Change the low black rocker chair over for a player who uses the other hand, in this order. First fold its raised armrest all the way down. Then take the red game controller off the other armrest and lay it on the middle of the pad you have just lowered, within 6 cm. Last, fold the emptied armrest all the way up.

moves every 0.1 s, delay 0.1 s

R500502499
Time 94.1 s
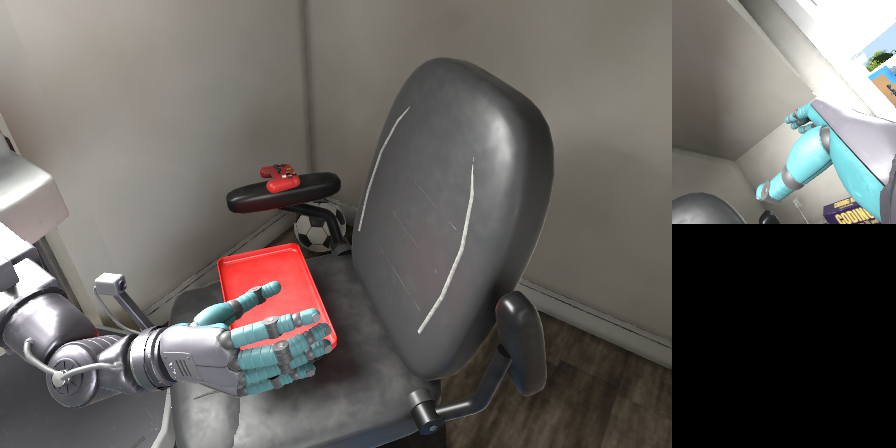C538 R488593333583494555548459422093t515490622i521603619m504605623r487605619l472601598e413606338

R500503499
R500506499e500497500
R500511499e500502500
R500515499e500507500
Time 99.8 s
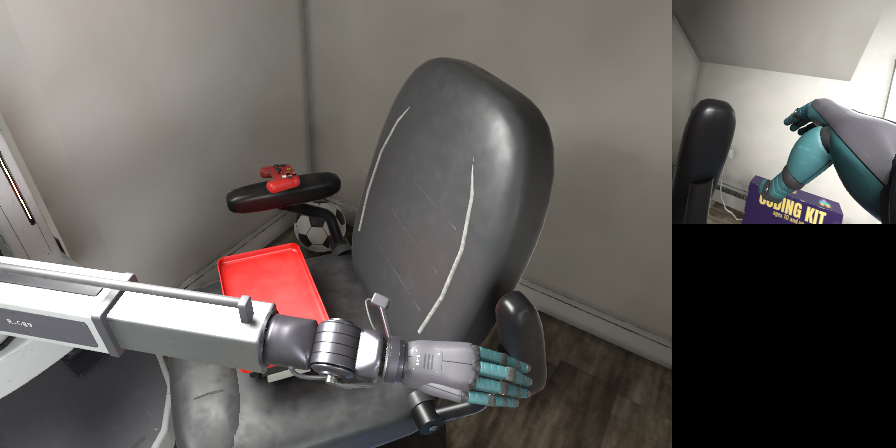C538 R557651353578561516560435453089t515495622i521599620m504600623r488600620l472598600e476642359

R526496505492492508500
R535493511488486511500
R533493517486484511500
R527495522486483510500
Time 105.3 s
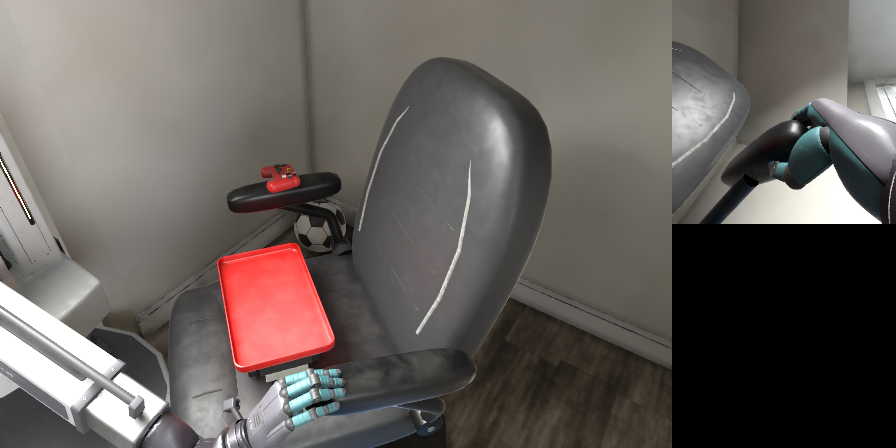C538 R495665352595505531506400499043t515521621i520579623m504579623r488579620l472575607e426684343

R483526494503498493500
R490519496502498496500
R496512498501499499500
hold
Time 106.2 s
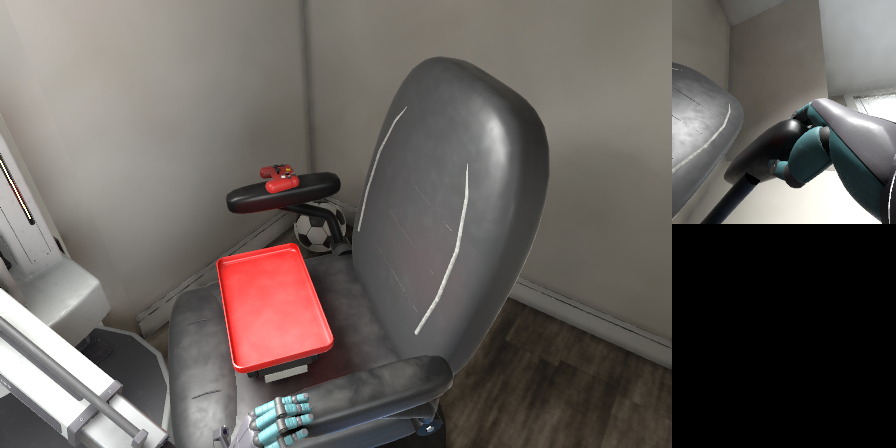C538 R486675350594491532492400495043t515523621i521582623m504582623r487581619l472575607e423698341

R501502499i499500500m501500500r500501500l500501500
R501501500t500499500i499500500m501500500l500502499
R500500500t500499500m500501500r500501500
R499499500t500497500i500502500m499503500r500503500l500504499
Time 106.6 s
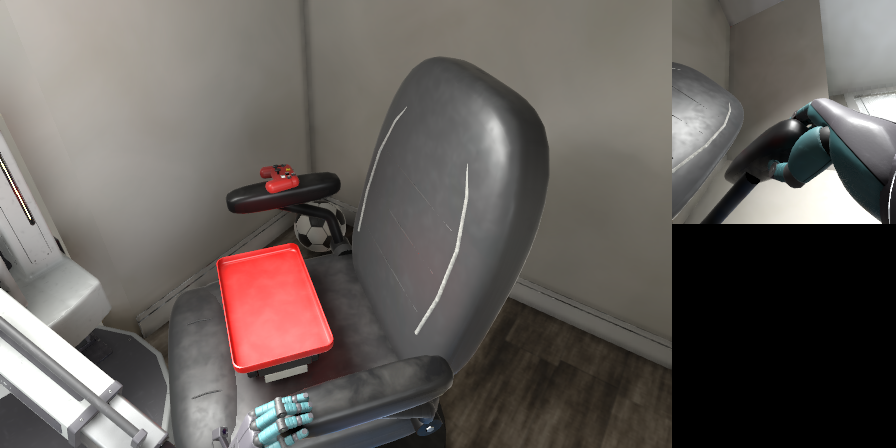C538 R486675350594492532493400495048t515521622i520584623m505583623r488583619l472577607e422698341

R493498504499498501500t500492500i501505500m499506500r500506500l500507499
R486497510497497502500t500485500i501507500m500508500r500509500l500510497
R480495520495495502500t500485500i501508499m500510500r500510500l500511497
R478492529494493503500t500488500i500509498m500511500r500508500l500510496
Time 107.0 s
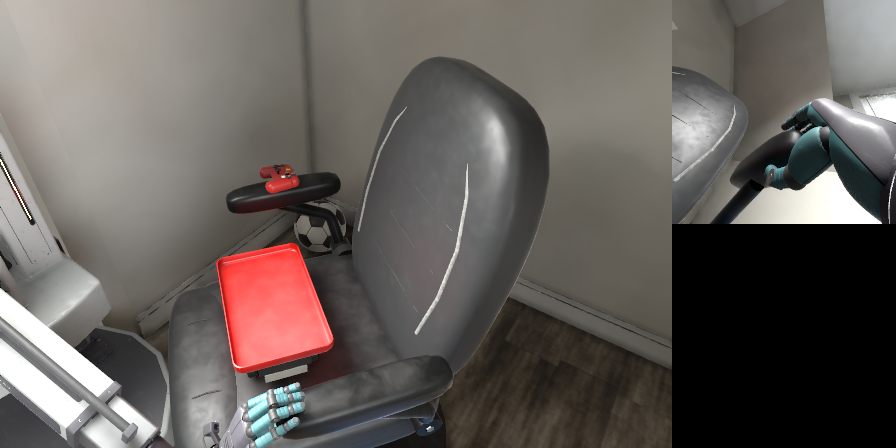C538 R482673353593495536495400498065t515510622i521590623m504590623r488590619l472585606e419695342

R483488539493490505500t500491500i500509498m500511500r500510500l500509496
R490484547492487506500t500491500i500510497m500510500r500511500l500508497
R501482550492485507500t500489500m500506500l500508496
R511482550492485509500t500491500l499506497
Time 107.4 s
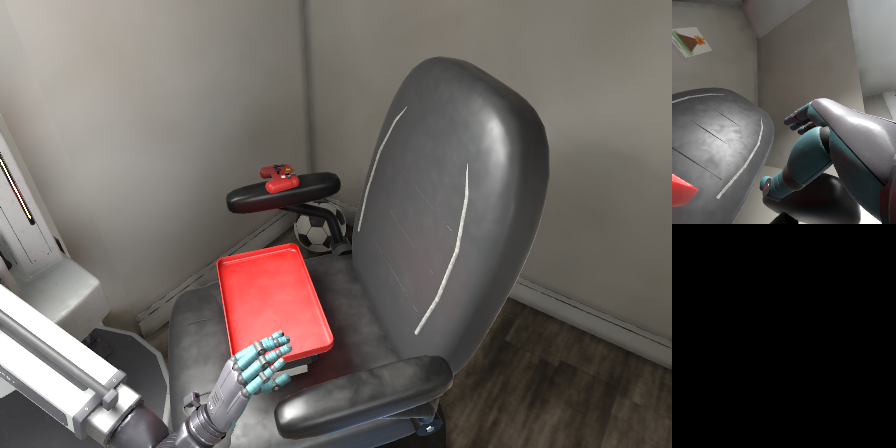C538 R475667373586507550503400509090t515497622i521602620m504604623r488604620l472597601e412685349

R517482550493487511500
R519481550493489512500
R518481550493491513500
R517482552493493514500
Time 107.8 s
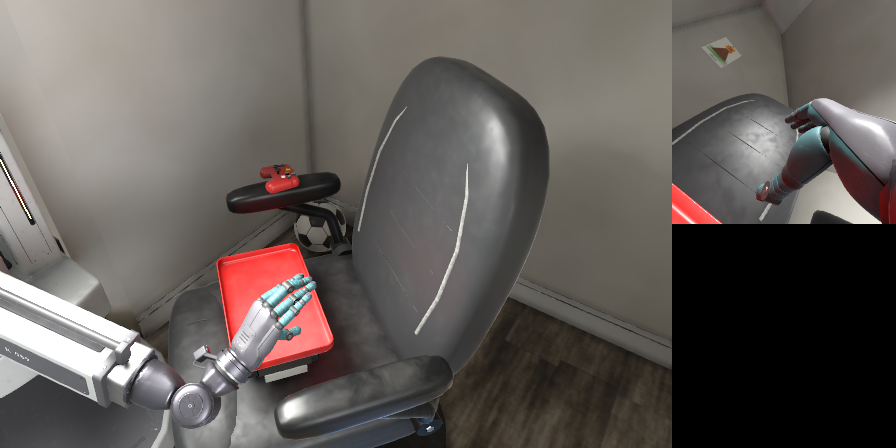C538 R482659396572528564517404523093t515490622i521604619m504605623r488606619l471601599e420670360

R514482553493496515500
R512482554493497516500
R508482554494498516500
R504482554494500515500
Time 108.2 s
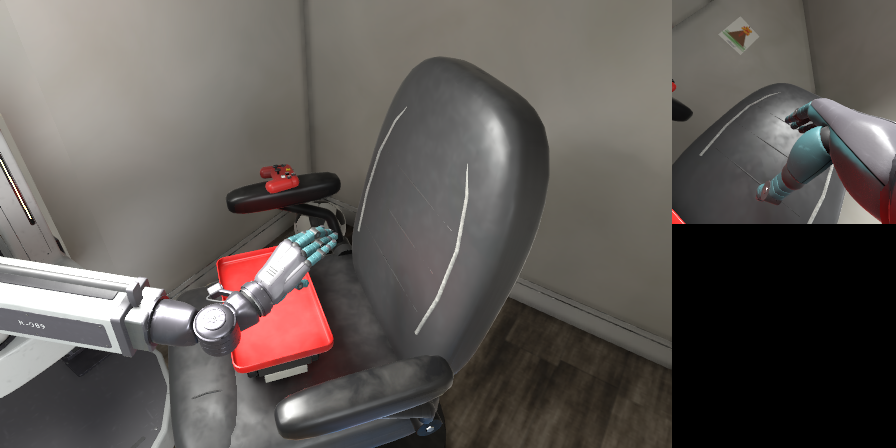C538 R488652421557551564537414535093t515490622i521604619m504605623r488606619l471601599e426653376

R498483555493502515500
R494483556493503516500
R491484555494503516500
R488485555494504515500
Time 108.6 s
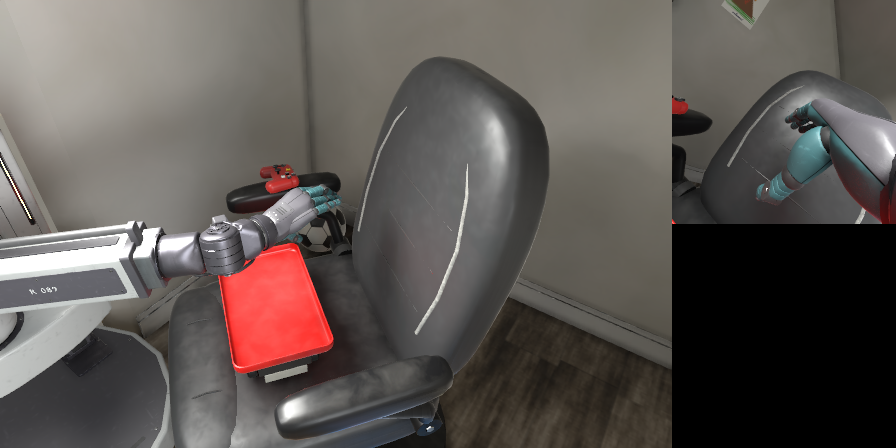C538 R486645445543571556558431543093t515490622i521604619m504605623r488606619l471601599e426636396

R486486556494504515500
R484488555494505515500
R482490554493505515500
R481493553493505515500
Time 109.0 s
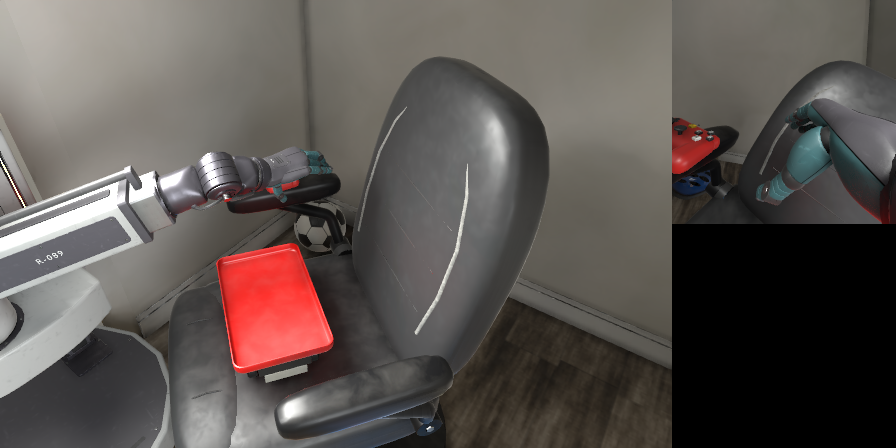C538 R478640470527585545575452545093t515490622i521604619m504605623r488606619l471601599e424622420

R481497553493506515500
R480502551493507514500
R482508545493506513500
R485513537494505511500
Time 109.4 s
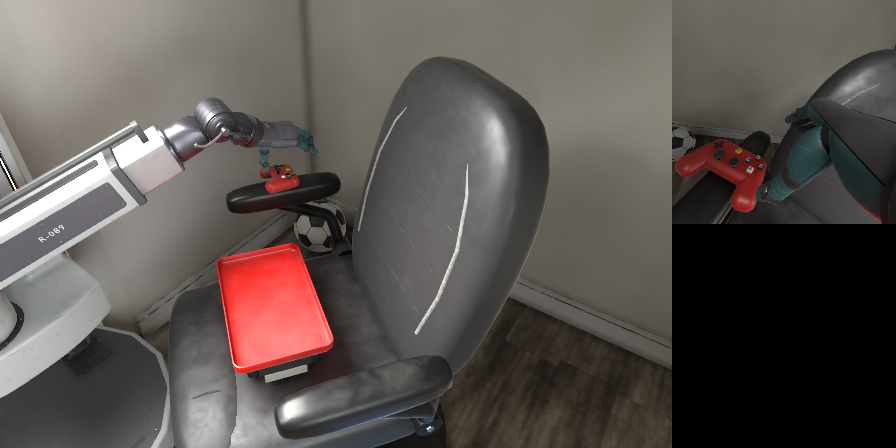C538 R469640493511594533588476541093t515490622i521604619m504605623r488606619l471601599e421611445

R490514526496503508500
R493511515498502505500
R497506506
hold
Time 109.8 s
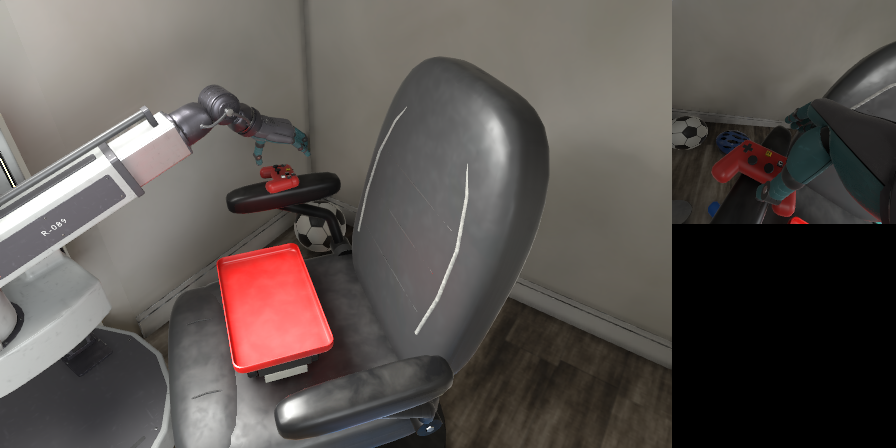C538 R464646503502596527592488538093t515490622i521604619m504605623r488606619l471601599e421610460

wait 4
R501500499
hold
hold
hold
R500512501500500501500t500504500i500497501m500497500r500496500l501498501
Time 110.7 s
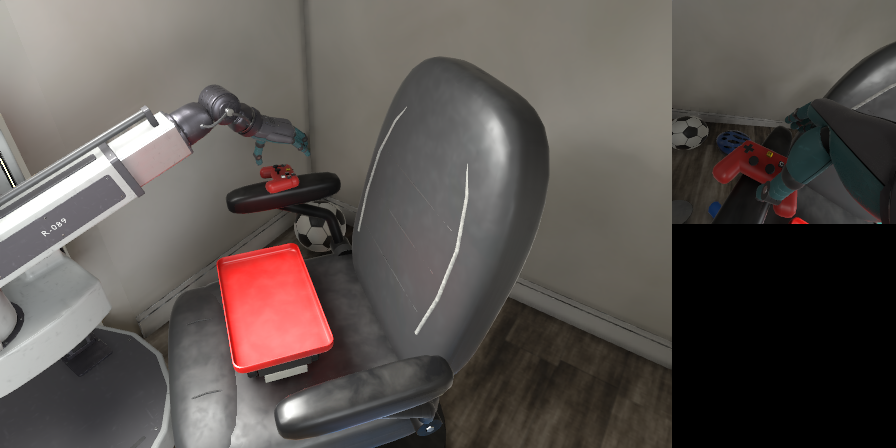C538 R464646503502596527592488538093t515490622i521604619m504605623r488606619l471601599e421611460

R499524502t500507500i500494502m500493500r500493500l501495503
R499529501500499501500t500510500i500491503m500490500r500490500l501493504
R500529500500499501500t500511500i500490503m500489500r500490500l500493504
R501525499t500511500i500490502m500489500r500489500l500492503
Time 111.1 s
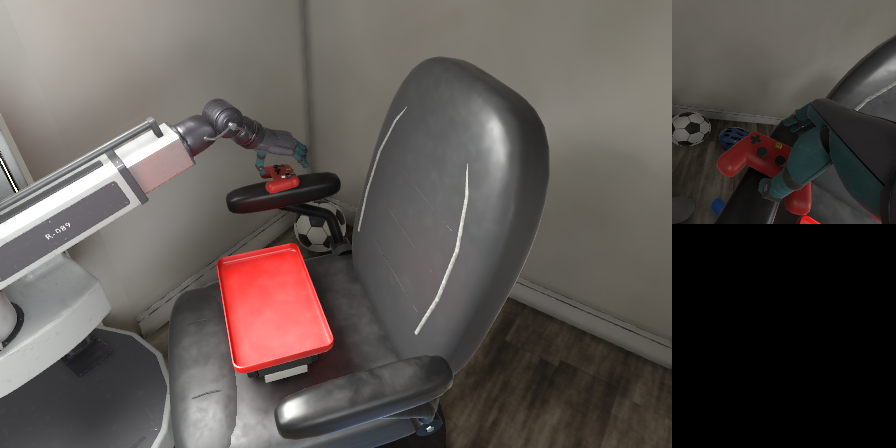C538 R464656504500596526592489539083t515498622i521597621m504597623r488597620l472595602e421617461

R501518498t500511500i500490501m500489500r500489500l500492503
R500510498t500510500i500489501m500489500r500490500l500491503
Rt500508500i500489500m500489500r500490500
Rt500506500i500498500m500489500r500490500l500493502
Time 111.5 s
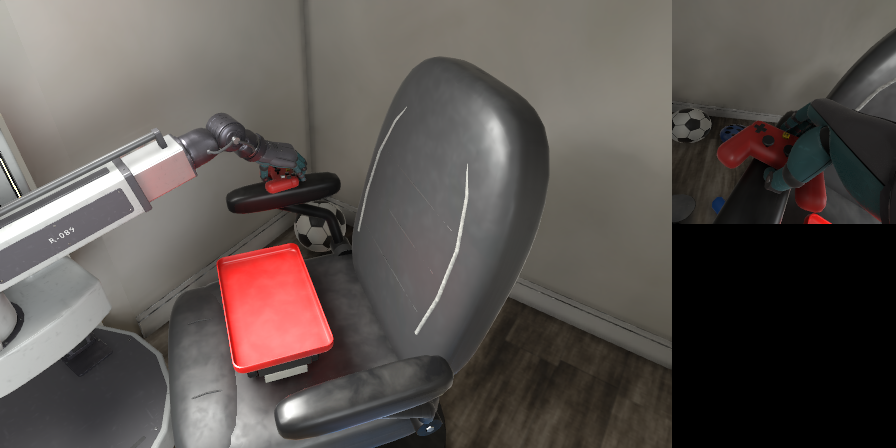C538 R464662504500596527592489539058t515511622i521584623m504583623r488584620l472585605e421624460

Rt500493500m500495500r500496500l500496501
Rt500510499i500493500m500497499r500497500l500495501
Rt501528495i499484499m500494498l500498500
Rt502542488i499478497m500491497l500498500
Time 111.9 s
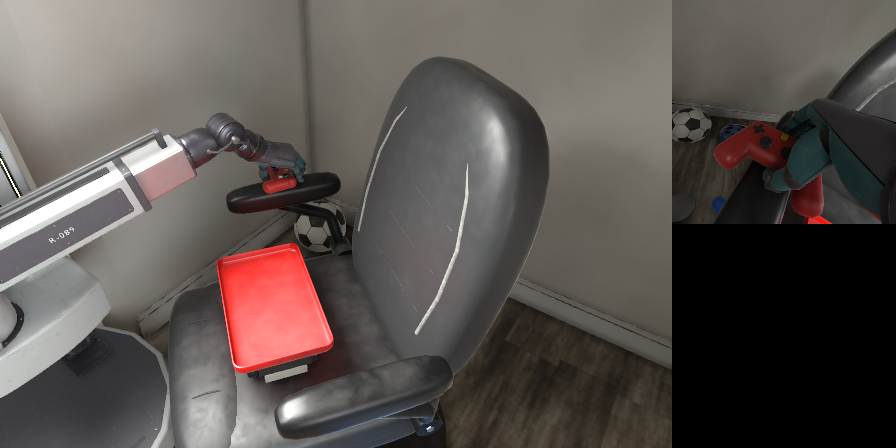C538 R464662504500596526592489539055t516510622i521581623m504579623r488577620l472579607e421624460

Rt502538489r500493499
Rt502540486i500474496m501485497l501494501
Ri500473496m501484497
R501499499
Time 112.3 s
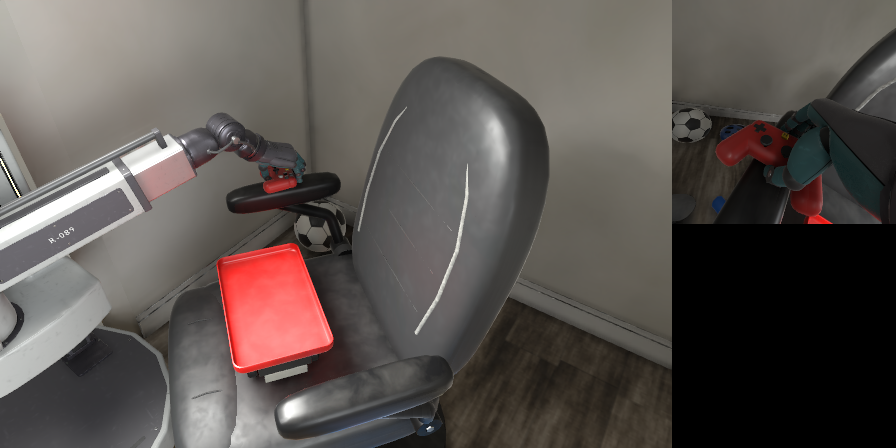C538 R464662504500596526592490539052t517513623i521581623m504579623r487576620l472577607e421624460

R501491498t500540486r500493499l500496500
R501482496
R504473485501500500500t498538488i500477497m500488497l500499500
R509468471501500501500t498534489i500479497m500489497r501495499l500502500
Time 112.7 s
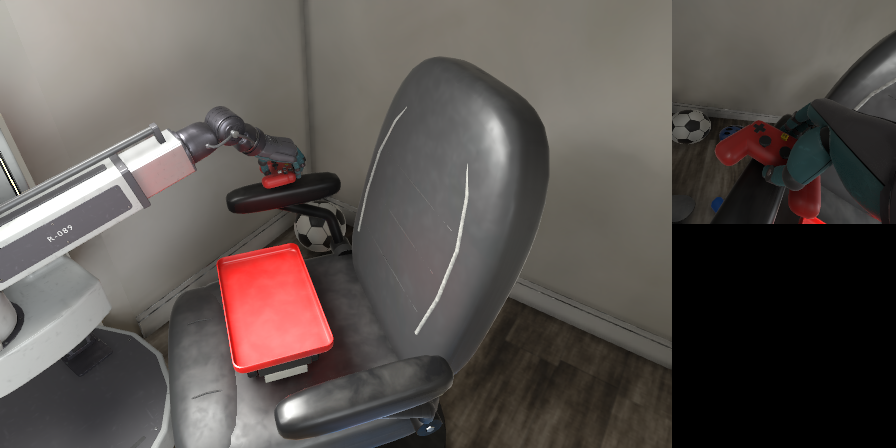C538 R464656503500596527592489539052t518512623i521580623m504577623r487575620l472573607e421620460

R513472459t497531491i500481498m501490498
R516480452501499500500t497528492i500483498m501491498r501496499l500499500
R518487447t497527493
R518491446t497525493i500484498m500491498r500496499
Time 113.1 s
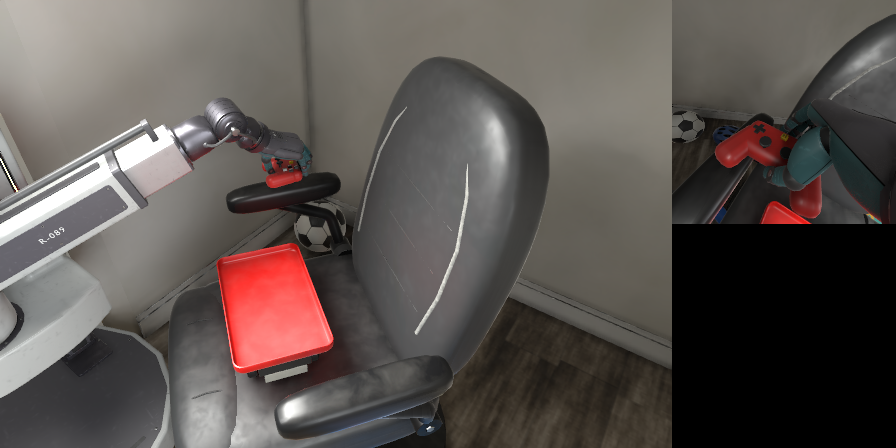C538 R470645484499596528591489539052t516512623i521580623m504578623r488576620l472576607e426611446

R518493446l500499500
R518495446t497525494i500485499r500497500
R518496445499499500500t498529492i500483498
R518497445t499532491i500481498m501490498r500496499
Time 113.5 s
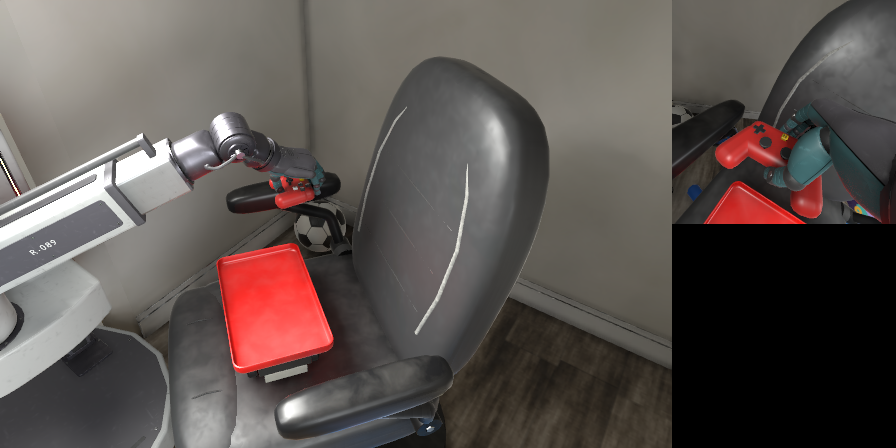C538 R478642460499596528591489540053t515511623i521580623m504578623r488576620l472576607e432608426

R518498445t500534490m501489498r500495499
R518498445499500500500i500480498
R518499446
R518500446499500500500
